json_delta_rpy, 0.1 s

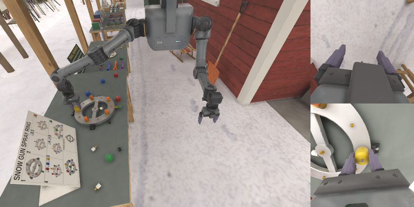R 327 -734 64, -1 0 -100, 25 -97 0, 38. L 542 206 48, 0 0 -100, 0 -100 0, 94. Base. Camera 1157 -175 832, -73 4 -69, 8 100 -3

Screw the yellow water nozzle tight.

{"right": {"position": {"x": 0.1, "y": -0.1, "z": 0.0}, "rotation": {"roll": 0.2, "pitch": 0.4, "yaw": -12.0}, "grip": 0.34}}
